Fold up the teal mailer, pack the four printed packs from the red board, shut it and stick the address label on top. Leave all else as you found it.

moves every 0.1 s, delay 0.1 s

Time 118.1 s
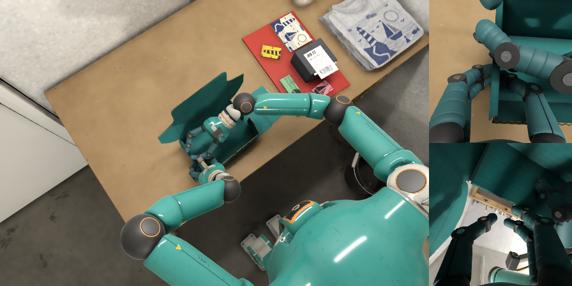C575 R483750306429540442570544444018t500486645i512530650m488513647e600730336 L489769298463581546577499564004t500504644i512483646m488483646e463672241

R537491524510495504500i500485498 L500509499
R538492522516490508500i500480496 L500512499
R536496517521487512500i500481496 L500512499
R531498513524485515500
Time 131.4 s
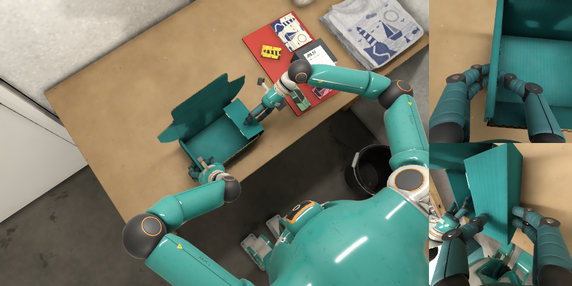C575 R533758336449577461560564548039t500471646i512527647m488528647e637719344 L489770298462580546577500564004t500502643i512481646m488481646e463673242

R494502493516501494500t500501499i500499500
R496502495512501497500
R497502497509501498500t500501500
Rt500501500m500499499
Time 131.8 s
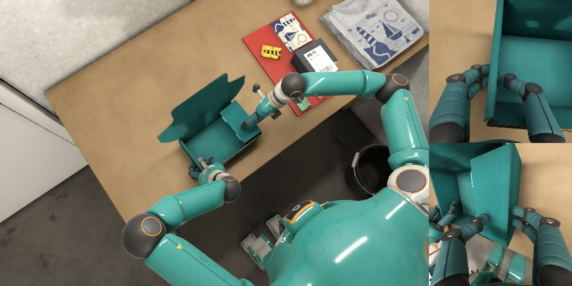C575 R531759333455587480566547559038t500472645i512528647m488527647e632714346 L489770298462580546577500564004t500502643i512481646m488481646e463673242

hold
Rm500498499
hold
R499501500501500500500t500504499i500496499
R496502497504500500500t500506499i500495499m500496500
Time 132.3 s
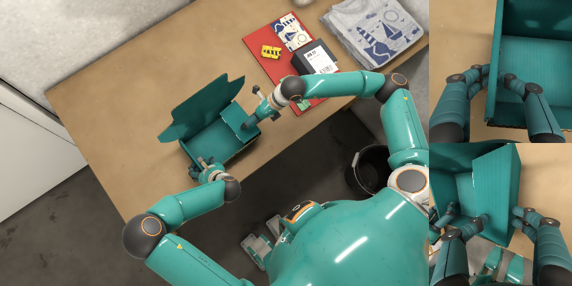C575 R531759333455588483566545560038t500472645i512527647m488527646e631713347 L489770298462580546577500564004t500502643i512481646m488481646e463673242

R493503494507500500500t500505499
R493505493512501499500i500495499
R495508494517503498500t500503499i500495499m500496499
R495511493519504498500t500502500m500495499
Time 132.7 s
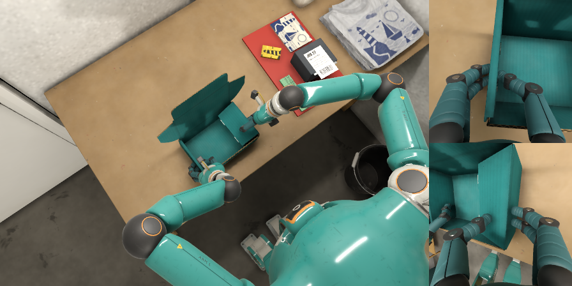C575 R529760332456590501568532566031t500477644i512525646m488526646e627713347 L489770298462580546577500564004t500502643i512481646m488480646e463673242

R495512493520505498500
R495513494518505498500i500494499
R495513495515505499500t500501500i500493499m500494499
R496513497512504499500t500502500i500492499m500492499
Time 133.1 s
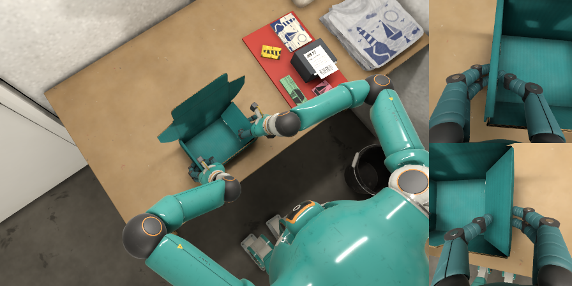C575 R529764331460587530574512566030t500478644i512526646m488526646e619716346 L489770298462580546577500564004t500502643i512481646m488480646e463673242

R497512498509503500500i500491499
R499512499507503500500t500503499m500491498
R500512500506502499500t500503499i500490498m500490498
R500510501504502499500t500503499
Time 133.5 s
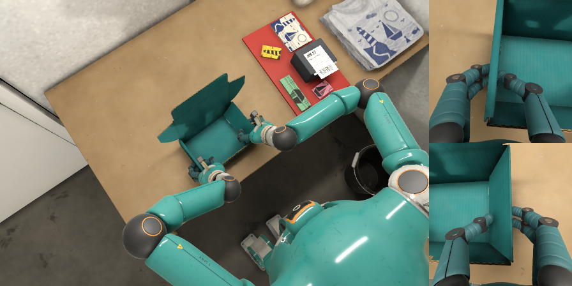C575 R529766331462582542577504564026t500480644i512524646m488524645e616719345 L489770298462580546577500564004t500502643i512481646m488480646e463673242

R501509501503502499500t500503499i500491497
R502508502t500506499i500490498m500490499
R503507503500501499500t500507498i500490498m500490498
Rt500508498i500490498
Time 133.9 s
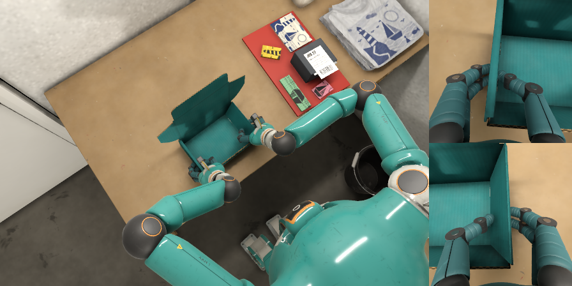C575 R530767332463580546578500562021t500481643i512520645m488520645e615721344 L489770298462580546577500564004t500502643i512481646m488481646e463673242

Rt500511497i500490498m500491498
Rt500512497m500491498
Rt500512496i500490497m500490497
Rt500513496i500488497m500488497
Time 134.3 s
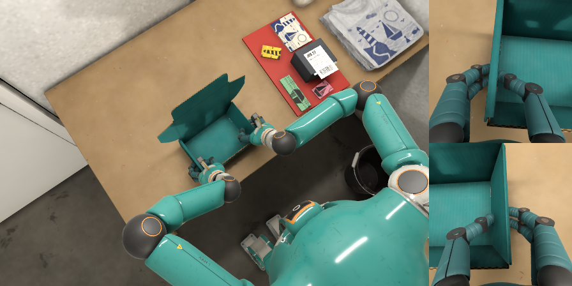C575 R530768332463580547579500562019t500482644i512518645m488518645e615721344 L489770298462580546577500564004t500502643i512481646m488481646e463673242

R501506502t500514495i500487496m500487496
Rt500515494
L499501501500500500500
Rt500517493i500487496m500487496
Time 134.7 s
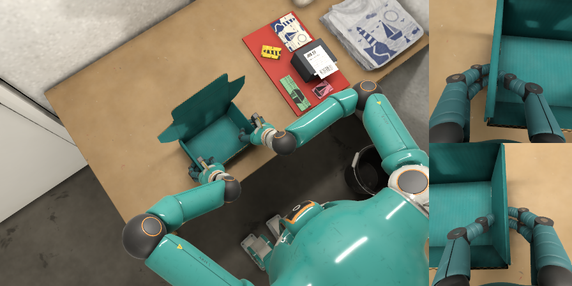C575 R530768332463580547579500562017t500483644i512517645m488517645e616721344 L489770298462580546577500564004t500502643i512481646m488481646e463673242

hold
Rt500518492i500485495m500486495
hold
L500500501500500500500
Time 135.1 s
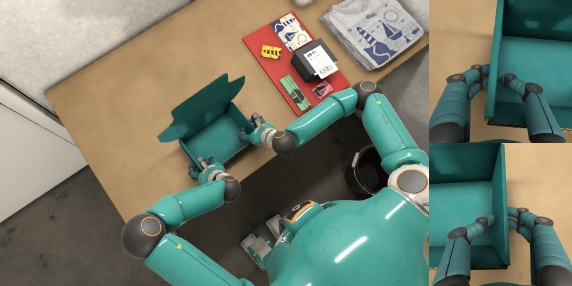C575 R530768333463581547579500562015t500484644i512516645m488516645e616721344 L489769299461580546577500564004t500502643i512481646m488481646e463673242

hold
L500501500
hold
Lt500490495i500510497m500511497
L501505500499500499500t500496498i500504499m500505499
L502510499499500498500t500501500i500499500m500499500
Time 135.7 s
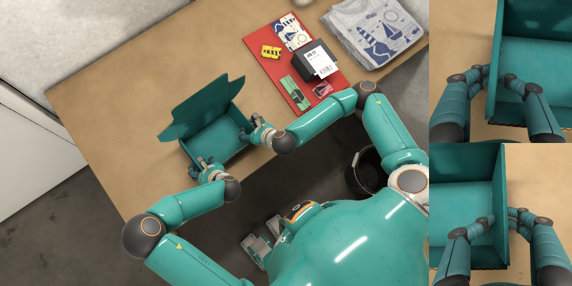C575 R530768333463581547579500562015t500484644i512516645m488516645e616721344 L489769299461580546577500564005t500502643i512481646m488481646e463673242

L503510498499500498500t500502500i500498500m500498500
Lt500503500i500497500m500497500
L500503500t500504500i500497500m500497500
Lt500516501i500494500m500494500
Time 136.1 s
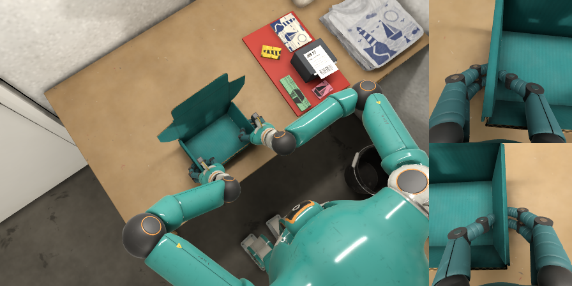C575 R530768333463581547579500562015t500484644i512516645m488516644e616721344 L489772298463581545577500564010t500504643i512478646m488478647e463675242

Lt500520502
Lt500520501i500498500m500499500
Lt500514501i500502500m500503500
Lt500509500i500505500m500506500
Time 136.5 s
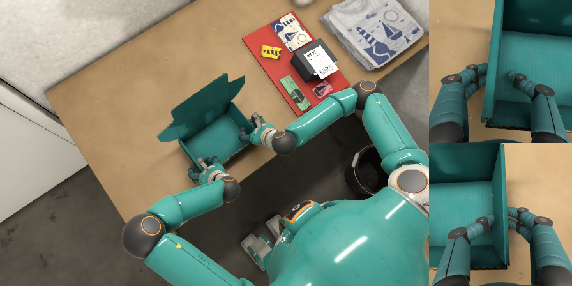C575 R530768333463581547579500562015t500484644i512516645m488516644e616721344 L489772298463581545577499564033t500522645i512473646m488473647e463675242

Lt500504500i500505500
Lt500501500
Lt500498501
Lt500499499i500502499m500503499
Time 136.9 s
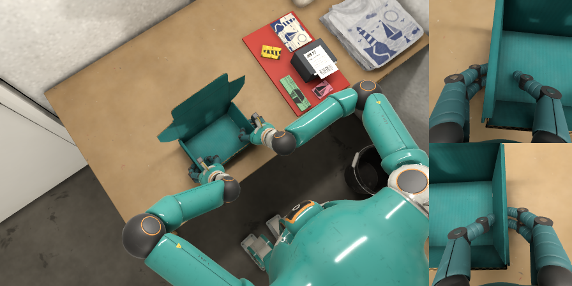C575 R530768333463581547579500562015t500484644i512516645m488516644e616721344 L489772298463581545577499564035t500530645i512478646m488478647e463675242

Lt500493498i500506498m500507498
L500500500
L499490501t500493499m500507498
L498476502500501500500t500494499i500506499m500507498
L496466503500502500500t500494498i500506498m500508497e500470488
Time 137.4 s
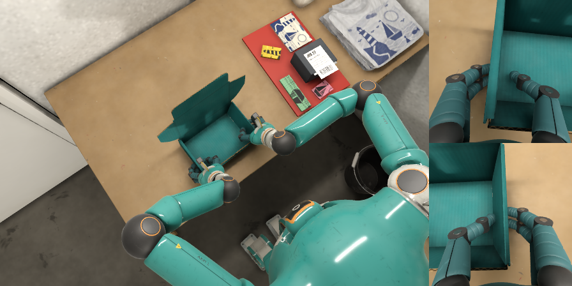C575 R530768333464581547579500562014t500484644i512516645m488516644e616721344 L489770298463581545577500564026t500524643i512481645m488481646e463674241

L495462504500502500500t500494498i500507498m500509497
L496464503t500495498
L497471503500501500500t500507504i500493503m500495502
Rt500516493i500483494m500487496 L498484502t500505504i500491503m500491503
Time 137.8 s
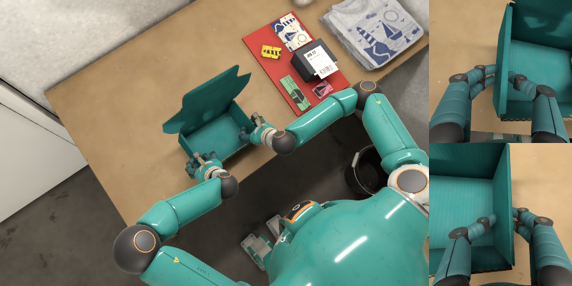C575 R530768333463581547579500562012t500486643i512516645m488514644e616721344 L487755299464581546578500562013t500517642i512488644m488486644e463662235

L499494501m500490503
Rt500518492i500486495 Lm500496501
hold
Lt500498500i500502500m500504500
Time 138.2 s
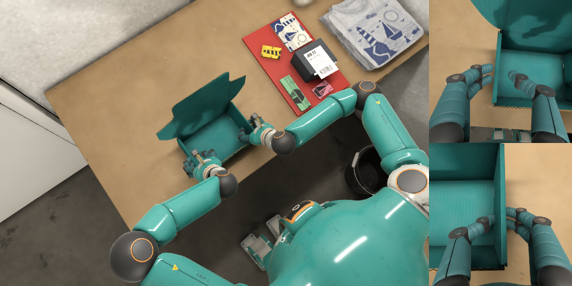C575 R530768332463581546579500562011t500484644i512513644m488512644e615721344 L486751299464581546579500562026t500522645i512480646m488478647e463659233

L501499501500501496500t500495500i500505500m500506500
L502497501500503491500t500495500
L502495501501504486500t500495500i500505500m500506499e491495476
L503494502501505482500t500499500i500501500m500502499
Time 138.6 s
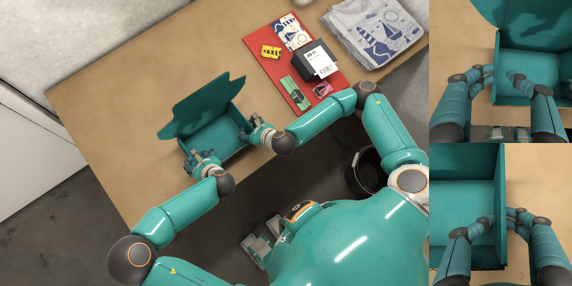C575 R530768333463581546578500562011t500484644i512513644m488512644e615721344 L487750300470583547580495560018t500518645i512483647m488483647e461658229

L504493503501506478500t500494498i500505499m500506498
L505492503501507474500t500499500i500501500m500501500
Rt500520490i500488496m500490496 L506492503502507474500t500493497i500505498m500505498e490505472
L506492504502507476500t500500501i500500501m500500501e488516476
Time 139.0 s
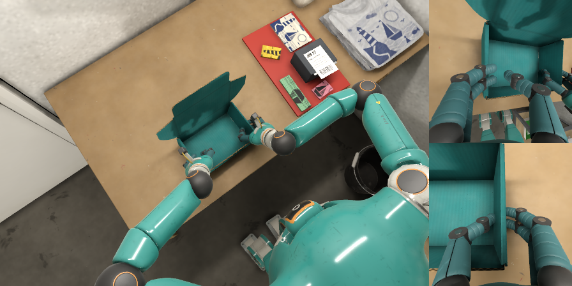C575 R530768333463581546578500562011t500484644i512513644m488512644e616721344 L490747301502587549578468553010t500514645i512487646m488487646e457657216

L505493504502506477500t500496499i500503499m500503499e486530479
L507493505501505474500t500492497i500507498m500506498e484545480
L509493507500504471500t500502501i500499501m500499501e487551488
L513494512497501468500e492546500
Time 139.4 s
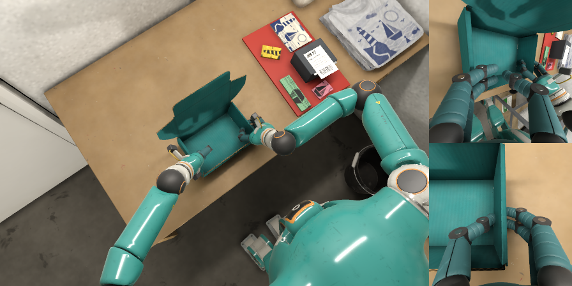C575 R530768333463581546578500562011t500485644i512513645m488512644e615721344 L493743303536578551565440546003t500510644i512490645m488490645e451669207

R502504501 L518495520493495467500i500496502e498537514
L521500525488488469500
L523502529483483472500
L523504529481482474500
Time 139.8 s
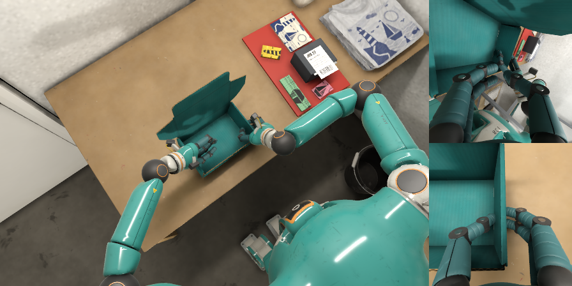C575 R530768333463581546578500562011t500485644i512513645m488512644e615721344 L500741311565558549527422557009t500514645i512488647m488488647e450686211

L521505528481482477500
L520505527483483479500
L520504526485485481500
L521506525488488484500
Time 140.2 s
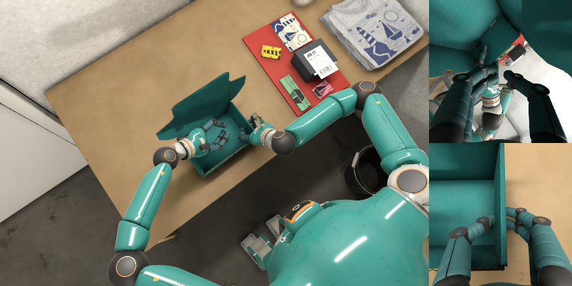C575 R530768333463581546579500562011t500485644i512513645m488512644e615721344 L510743323571547553483439577009t500514645i512488647m488488647e453692223

L524507526492492488500
L526508524496495491500
L523508520499497494500
L515506514
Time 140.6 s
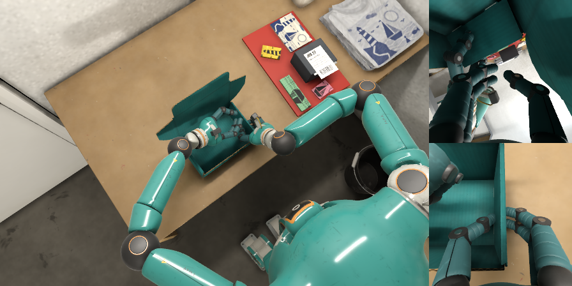C575 R530768333463581546579500562011t500485644i512513645m488512644e615721344 L520745335573540556462456581009t500514645i512488647m488488647e458698233

L507503507
L501500502500500500500
hold
L500500500
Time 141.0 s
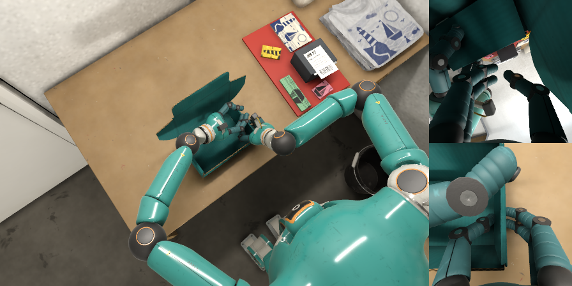C575 R530768333463581546579500562011t500485644i512513645m488512644e615721344 L524747338573538557460457581009t500514645i512488647m488488647e460701237

Rt500523488i500486495m500487495 L503501502
Rt500524488i500485495m500486495 L509503507
L512506508
L509510505501499500500
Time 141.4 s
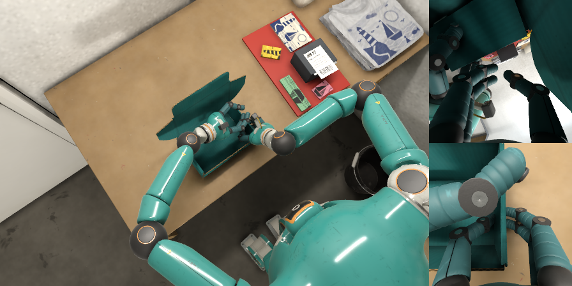C575 R530768333463581546579500562010t500485644i512513645m488512644e615721344 L525747340573538557460457581009t500514645i512488647m488488647e461701239

L504510502
hold
hold
hold
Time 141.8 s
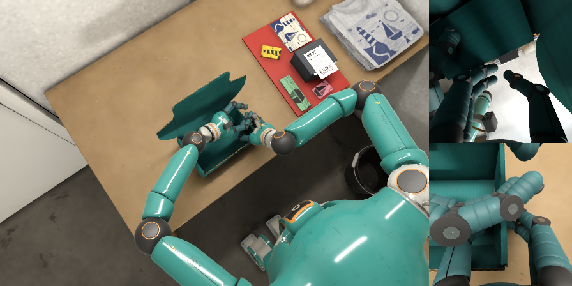C575 R530768333463581547579500562009t500486644i512513645m488512644e615721344 L528750341573537558459456580009t500514645i512488647m488488647e463704240

L500502500
L500505500
L500507500
L498508499i500499500
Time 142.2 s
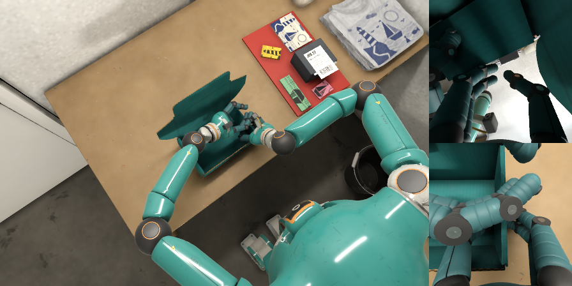C575 R530768333463581547579500562009t500486644i512513645m488512644e615721344 L528751341573537558459456580009t500514645i512488647m488488647e463705240

L497511499
Rt500523488i500484494m500485495 L496513499i500496501
L496515500i500494502
L495517501500500501500i500492503
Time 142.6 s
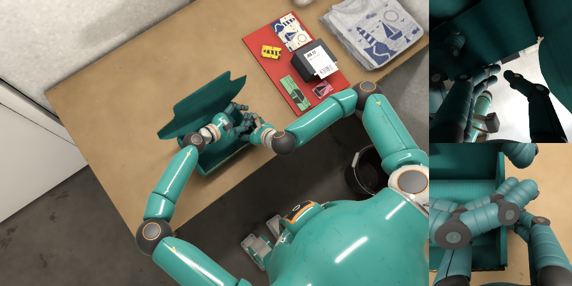C575 R530768333464580547579500562007t500487644i512512645m488511644e616721344 L528752340573537557459457580007t500514645i512493645m488488647e463706240

L495517501i500490503
Rt500522488i500484494 L495517501i500487504
Ri500484494m500486494 Li500486504
Li500484505
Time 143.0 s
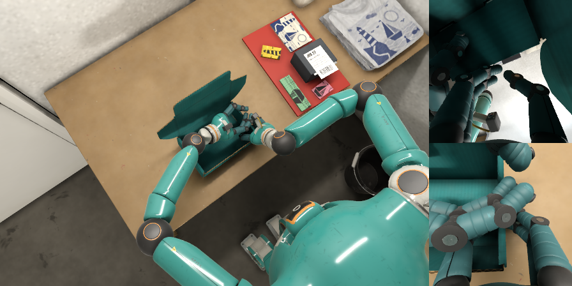C575 R530769333464581547579500561003t500490643i512511645m488510644e616721344 L528752340574537557459457581006t500514645i512495643m488488647e463706240

Li500482506
R499501502500500500500 Li500481506
Li500479506
Li500478506
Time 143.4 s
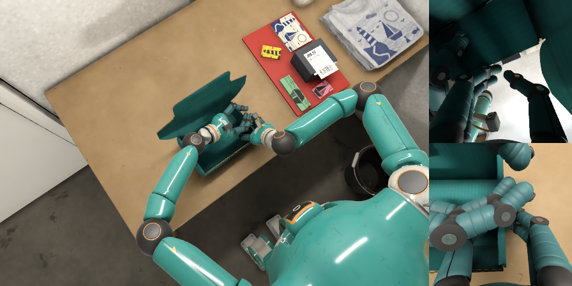C575 R530769333464580547579499561003t500490643i512510645m488510644e616721344 L528752340574537557459457581006t500514645i512494644m488488647e463706240

Li500477506
Li500476506
Li500475506
Li500475507
Li500474507
Rt500517491i500488495m500489496 Li500473506
R500502501t500506498i500496499m500496499 L498520500
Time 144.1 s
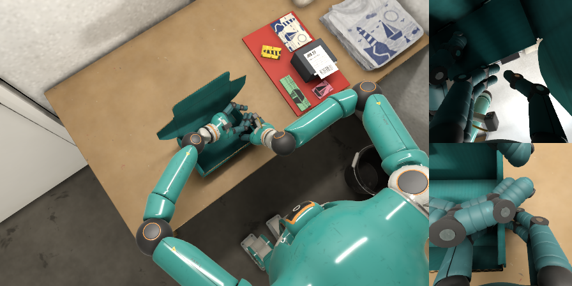C575 R530769333464580547579499561003t500490643i512510645m488510644e616721344 L528752341573537557459457580008t500514645i512490646m488488647e463706240

R500502500499499500500t500499500i500501500m500501500 Li500473505
Rt500499500i500502500m500502500
R499501500 L498519500i500472505
Rt500500499 L499519499i500473505
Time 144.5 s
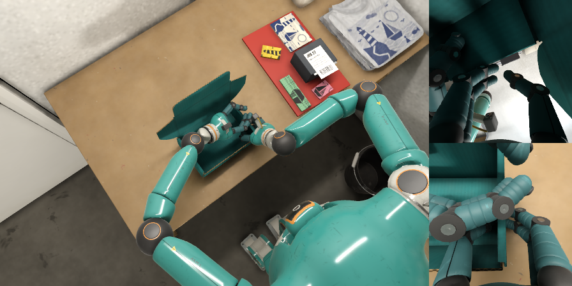C575 R531769333464581546578500562008t500487644i512513645m488512645e616721344 L527753341573537557459457580009t500514645i512489646m488488647e463706240

hold
Ri500498499 Li500473505
Rm500498499 L500520499
hold
hold
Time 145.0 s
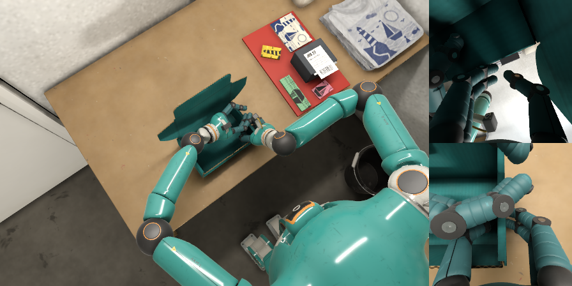C575 R531769332463581546578500562008t500487643i512513645m488512644e616721344 L527752341573537557459457580009t500514645i512488646m488488647e463706240

Ri500497499 Li500472505
hold
Rm500498499
hold
Rt500496501i500502500m500502500 L499519499
Rt500490501i500509500m500510501 L499511501501501502500
Rt500489502i500512501m500513502 L498502503501502502500i500472505
Ri500510501m500510502 L495499500
R501498501i500505501 L491497493501501501500i500479503
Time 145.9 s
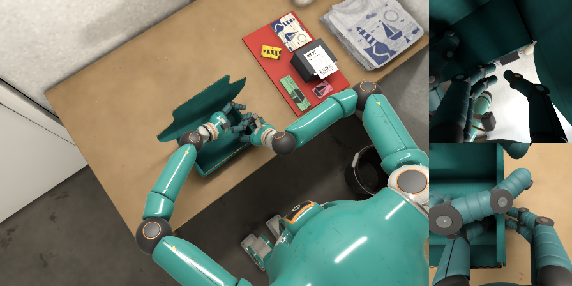C575 R530769332463581546578500562022t500480644i512519645m488519645e616721344 L526752342573538556460457581012t500514645i512481649m488488647e463705241

R503490499500501500500t500498500 L482495484500501502500i500487501
R505481499499502499500 L472493477500501503500i500494500
R507474499497502498500 L466492472504503506500i500506499
R509471498495501497500 L467492469510507510500i500519497
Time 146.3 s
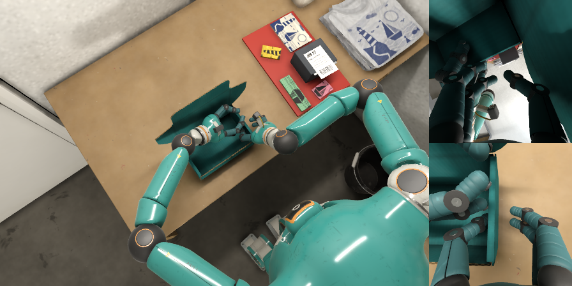C575 R532764333464581547579500561032t500475645i512524646m488524646e616719345 L519749336573540556463455581021t500514645i512464651m488488647e458701234

R512470499494502496500 L472494470515511515500i500520496
R515472502494504496500 L478497472519514518500i500516496
R521481509494508498500 L481498473522516520500
R527490517494513500500 L480499471523517522500e492497471
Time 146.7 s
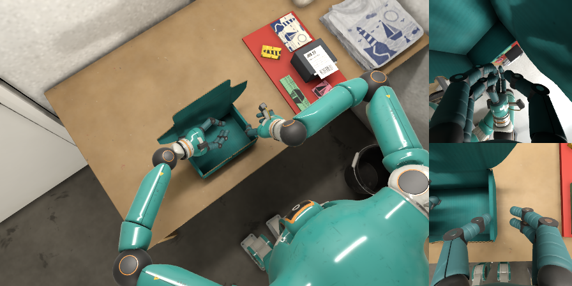C575 R537751333470586541581501558032t500475645i512524646m488524646e617711348 L507745323572544554486433573012t500514645i512483648m488488647e452698220

R534496524494517501500 L479497468523517523500e492492468
R541498529493521501500 L478496464521517524500
R548499534492524502500 L476497456513514526500
R551497538492526502500 L474496449506510527500
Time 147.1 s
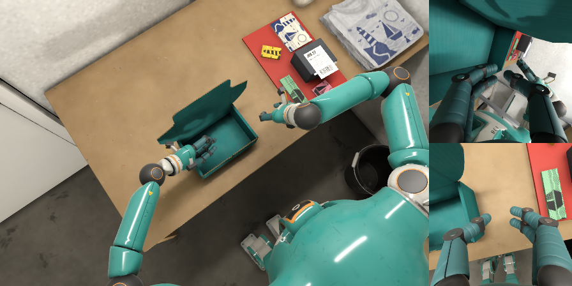C575 R552748342479590539593506536032t500475645i512524646m488524646e632707348 L497744308568552552529416545010t500514645i512487647m488488647e449695206

R554497539492528502500 L474495444497505527500
R553498538491528502500 L474496441490500526500
R552498538492526502500 L475496442488498524500
R549497536492525502500 L476497445488497523500
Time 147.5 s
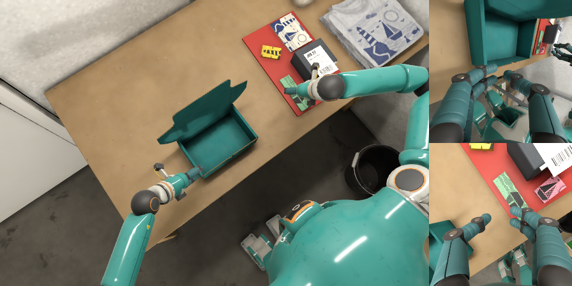C575 R575746359491594533599512494032t500475645i512524646m488524646e654698344 L486742284546576546564436542010t500514645i512487647m488488647e450678185

R543497531493522502500 L479497452489497521500
R536498526495518502500 L482497459491498517500
R527499520496514501500 L486499469493498513500
R519499515497510500500 L490499478495499510500
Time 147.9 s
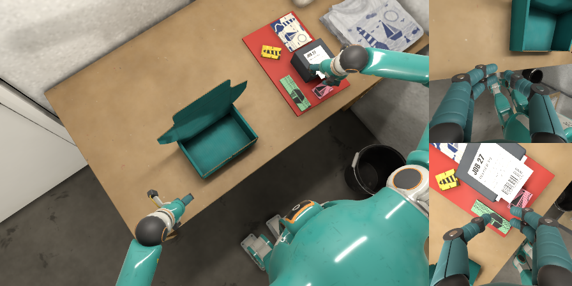C575 R594745373497597525591513461032t500475645i512524646m488524646e667689337 L476741262518592534578465552010t500514645i512487647m488488647e456669170

R510501508498505500500 L495500489497499505500
L498500497
R500501500 L500501500499500500500
hold
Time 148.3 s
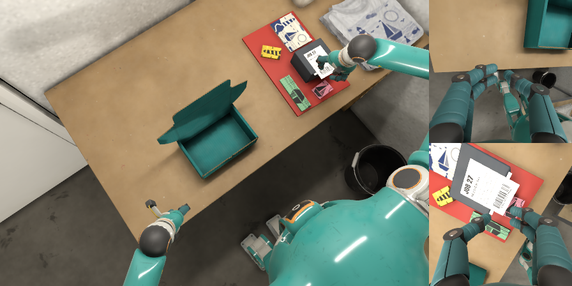C575 R599744377499597522587512452032t500475645i512524646m488524646e669687336 L473740256509595530580475555010t500514645i512487647m488488647e457668166

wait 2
R500500499
hold
R501501499
hold
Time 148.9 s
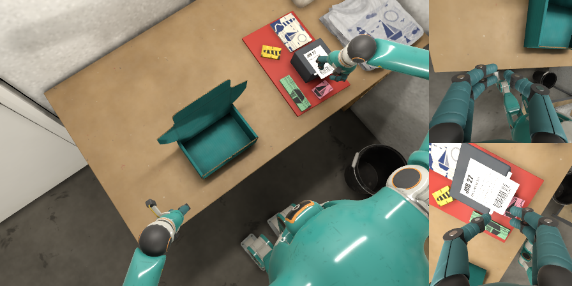C575 R599744377499597523587512452032t500475645i512524646m488524646e669687336 L473741256509595530580475555010t500514645i512487647m488488647e457668166

R500500500
hold
B502499504
B507496517
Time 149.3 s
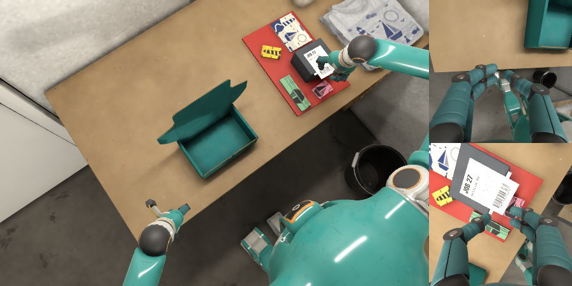C575 R599744377499597523587512453032t500475645i512524646m488524646e669687336 L473741256509595530580475555010t500514645i512487647m488488647e457668166

B515493535
B522489551
B526487560
B527487563
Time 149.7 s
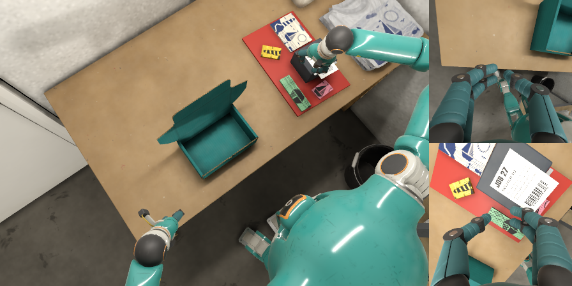C575 R579744385496597522592512463032t500475645i512524646m488524646e657687350 L468741250506595531573475564010t500514645i512487647m488488647e462668161

B525488559
B521490550
B515493536
B507496518
